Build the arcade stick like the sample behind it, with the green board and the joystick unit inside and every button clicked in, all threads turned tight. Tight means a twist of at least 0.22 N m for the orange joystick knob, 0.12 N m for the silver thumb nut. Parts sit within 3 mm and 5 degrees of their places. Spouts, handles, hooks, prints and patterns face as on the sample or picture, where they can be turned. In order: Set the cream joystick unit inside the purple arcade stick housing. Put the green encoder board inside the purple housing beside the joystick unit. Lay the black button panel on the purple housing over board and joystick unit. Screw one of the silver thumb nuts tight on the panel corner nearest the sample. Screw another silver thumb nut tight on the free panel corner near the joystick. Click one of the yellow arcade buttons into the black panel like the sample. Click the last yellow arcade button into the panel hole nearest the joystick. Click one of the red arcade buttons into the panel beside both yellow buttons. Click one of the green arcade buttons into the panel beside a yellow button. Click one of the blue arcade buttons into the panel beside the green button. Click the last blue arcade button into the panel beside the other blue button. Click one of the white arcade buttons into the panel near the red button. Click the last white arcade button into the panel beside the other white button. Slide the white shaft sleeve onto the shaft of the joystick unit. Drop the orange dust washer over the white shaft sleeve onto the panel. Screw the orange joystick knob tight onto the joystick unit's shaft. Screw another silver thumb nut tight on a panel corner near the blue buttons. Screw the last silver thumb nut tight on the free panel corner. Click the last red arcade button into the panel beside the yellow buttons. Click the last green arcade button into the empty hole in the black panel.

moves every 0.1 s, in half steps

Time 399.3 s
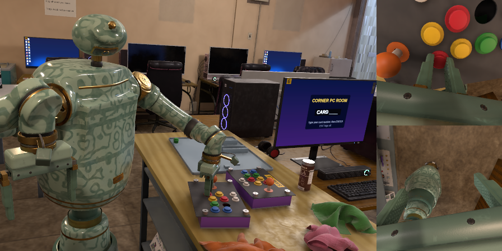C516 R433593398500600500427500432110e366567396 L531645524500600501465501406019e515603593

L500496500500500500508
L499476501500498500500
L499450501500494500500e520472500
L500424506500490500500e530450502
L501412518500484500505e532432516
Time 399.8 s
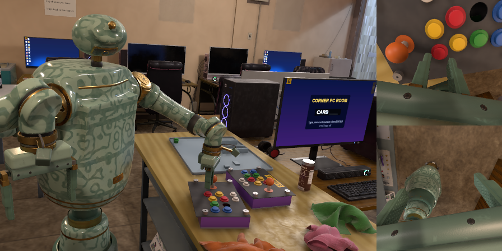C516 R433593398500600500426500432110e366567396 L531635525500600500470500405027e519596594

L503430555501480501500e513438551
L504460591501480501500e488456586
L508480609500478500500e468468603
L506494613500476500500
L505500612501476501500
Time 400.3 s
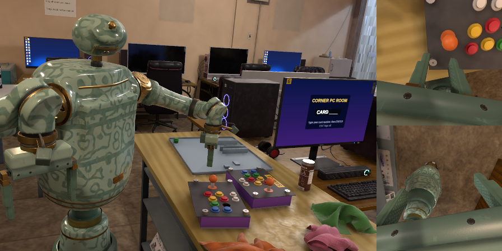C516 R433593398500600500427500432110e366567396 L532624548501600500490500401032e514584616

L505502612501476501500
L502504612501476501500
L498504613501476501500
L496502612500476500500
L496502612500474500500
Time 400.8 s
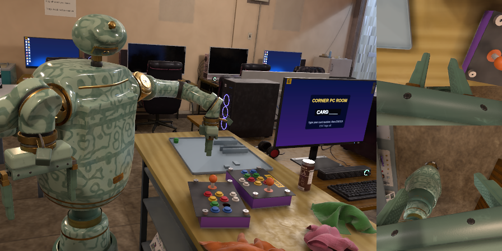C516 R433593398500600500427500432110e366567396 L532625579500600501513501401032e495564640

L495502610500474500500
L492500610500474500500
L488500609500474500500
L485502609500474500500
L482502609500474500500e443450504
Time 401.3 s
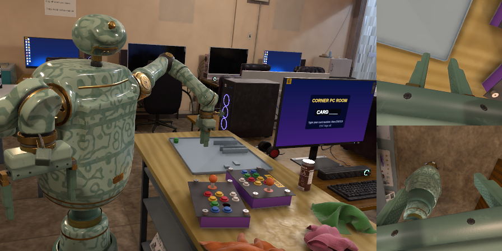C516 R433593398500600500426500432110e366567396 L529625610500600501537500407032e477536646

L479502608500474500500e448464503
L474502608501474501500e452470502
L472502607503474500500
L471502605501474499500
L467502604500474500500
